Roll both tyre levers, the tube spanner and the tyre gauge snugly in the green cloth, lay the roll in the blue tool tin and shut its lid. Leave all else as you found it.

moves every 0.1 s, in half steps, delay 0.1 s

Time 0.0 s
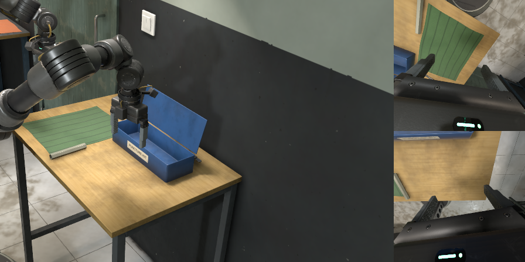C527 R464676574500600500580500440110e433596519 L377669663500600500420500560110e309580654

hold
B500500496
B500500486
B500500471
R501500496 B500500456
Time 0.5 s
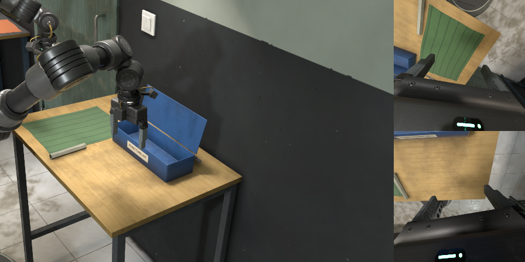C527 R464675568500600500578499437110e431596515 L380669660500600500422500563110e312580654

B500500444
L501500496 B500500434
R499500496 B500500428
B500500424
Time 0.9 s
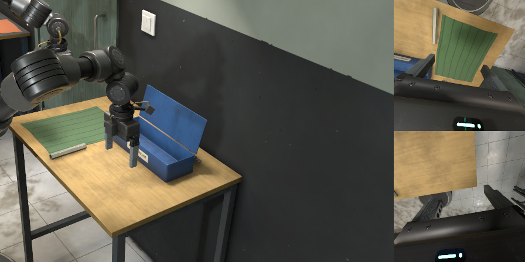C527 R461676539500600500565500424110e419596493 L394669645500600500435500576110e326580652

L500498500 B500500421
B500500424
B500500429
B500500436
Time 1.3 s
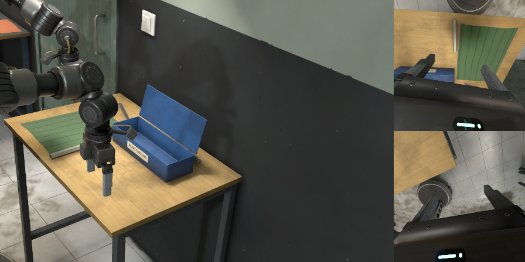C527 R450676506500600500548500412110e399596470 L408668624500600500452500588110e343580645

B500500445
R499498502 L499500502 B500500459
R501498504 B500500473
B501500489
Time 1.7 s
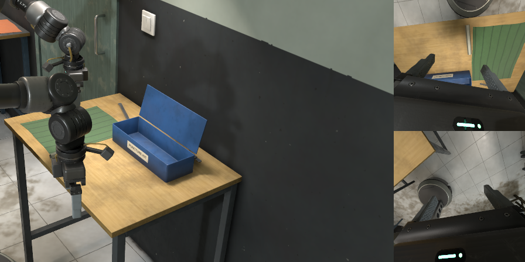C527 R440676489500600500536500407110e385596459 L413668611500600500464500593110e352580640

R502500506 L500500506 B508500506
R502500506 B522500525
B538501543
R511504509 B550503556
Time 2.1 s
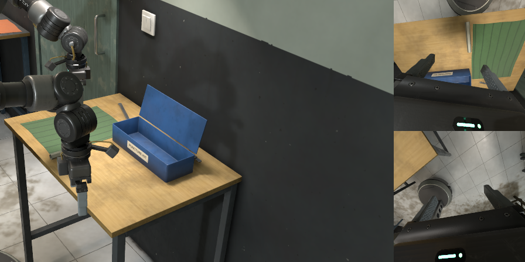C527 R451675499501600500541500409110e398596467 L417668619501600500459500591110e355580645

L508506508 B556503563
R504500507 B554503559
B547502550
B535501538
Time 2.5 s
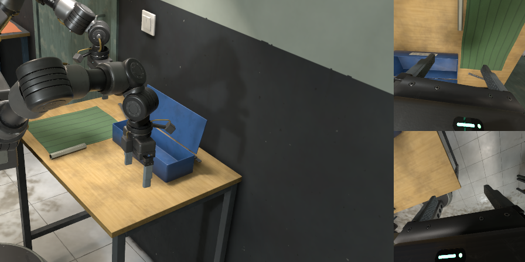C527 R482676536500600499556500417110e435596494 L429669649500600500444500583110e362580662

B518501519
R496498493
R493496489 L493496491
hold
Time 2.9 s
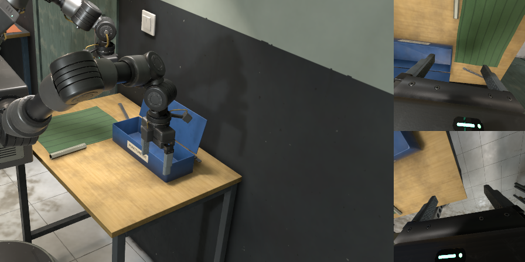C527 R487675542500600500558500419110e442596500 L430668654500600500442500581110e363580666

L500500500
hold
hold
hold
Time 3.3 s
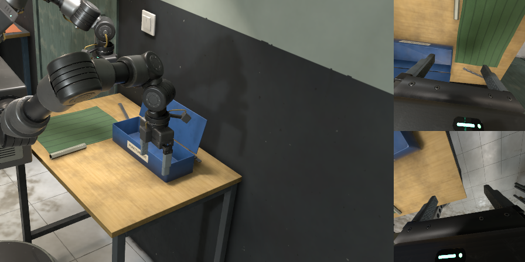C527 R487676542500600500558500419110e442596500 L430669654500600500442500581110e363580666

L499498498500478500500 B500500500
L502500499500454500500
L502502501500428500500
L504500501500410500500
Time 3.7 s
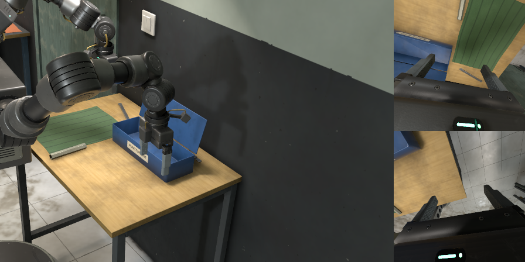C527 R487676542500600500558500419110e441596500 L430669653500600500422500563110e364581667

L504500499500398500500
L504500499500396500500
L502502501500396500500
L504500501500394500500
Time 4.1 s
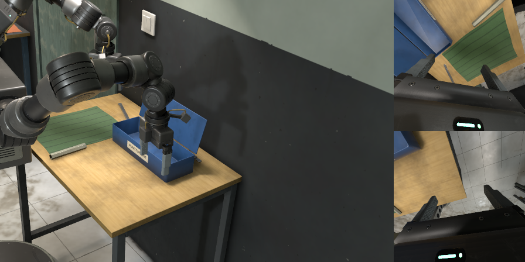C527 R487676542500600500558500419110e442596500 L431669653500600500400500498110e367584672

L504500501500394500500
L504500499500394500500
L502502499500394500500
L502502501500402500500
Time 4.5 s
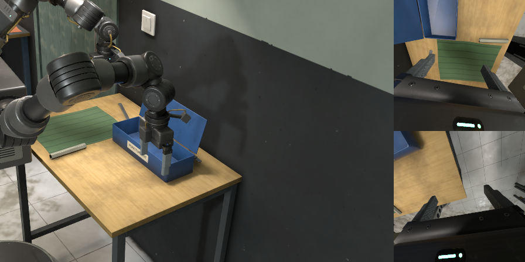C527 R487675542500600500558500419110e442596500 L432669653500600499427500432110e370587676

L502500501502436499500
L500500500500472500500
hold
hold
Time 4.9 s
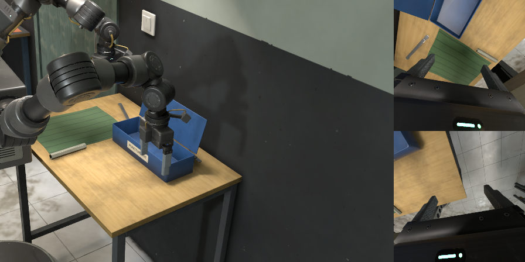C527 R487676542500600500558500419110e442596500 L432669653500600500450500413110e371589678

hold
L503500503500462500500
L505502505500420500500
L507502504500396500500
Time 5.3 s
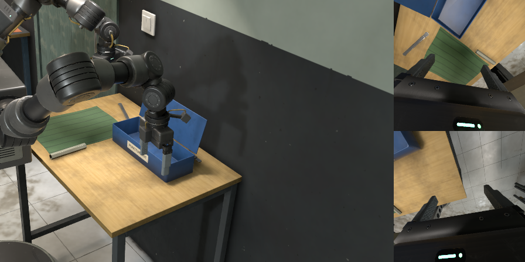C527 R487675542500600500558500419110e442596500 L433669654500600500472500404110e372590679

L505502503501394502500
L504502501501394502500e510508499
L502502499500396500500
L502502501502394499500e499498496
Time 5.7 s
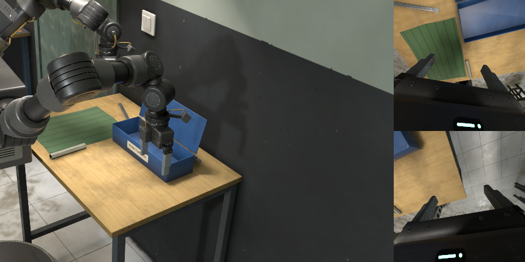C527 R487675542500600500558500419110e442596500 L434669654500600500543500410110e375593680

L503502503500394500500
L503502503500394500500e500498494
L503502503500396500500e501500498
L502502501500394500500e500498494
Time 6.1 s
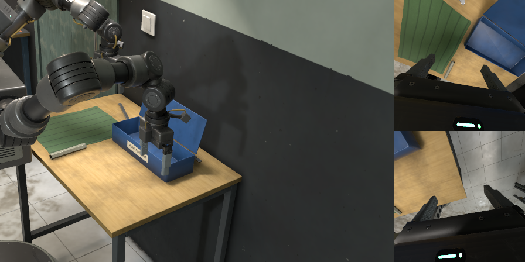C527 R487676542500600500558500419110e442596500 L434670655500600500592500461110e375593679

L502500501500394500500e501500498
L503502503500394500500e504502499
L505502503500396500500e504502499
L503504503500396500500e504506501
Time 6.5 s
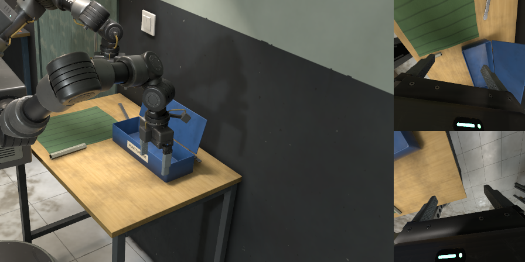C527 R487675542500600500558500419110e442596500 L435670655500600500595500531110e375594679

L503502503500394500500e501502498
L503502503500394500500e502502499
L503502503500394500500e502500499
L503502503500396500500e502502499
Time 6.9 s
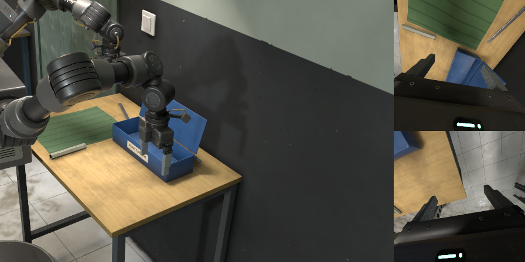C527 R487675542500600500558500419110e441596500 L436671656500600500549500587110e376594679

L503504503500396500500e502504501
L503504503500394500500
L503504503500394500500e508510508
L504502505500406500500e505506505
